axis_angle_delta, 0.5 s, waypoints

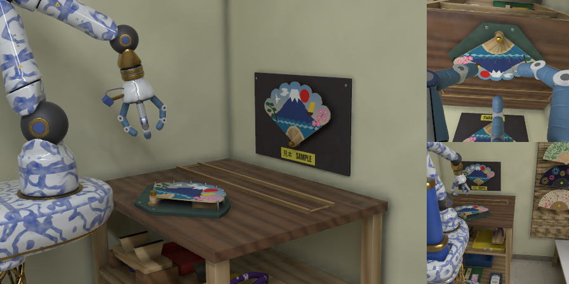R 325 -28 215, 20 -1 -98, 44 89 9, 62, tips 0 -39 141, 33 19 141, -34 19 140. Base. Camera -391 -1358 473, 56 80 -19, 82 -58 -3

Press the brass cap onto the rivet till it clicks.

done
